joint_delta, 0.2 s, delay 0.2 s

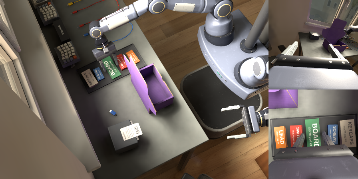R joints 10 68 -7 33 13 82 73, 663 -241 32, -3 45 -89, 100 5 0, 63. L joints 71 16 3 140 89 78 14, 354 328 164, 93 -35 -7, -34 -93 14, 110. Torso joints 430. Base. Camera 855 556 1431, -16 -40 -90, -89 45 -4

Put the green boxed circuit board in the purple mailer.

R505515501492499497492494
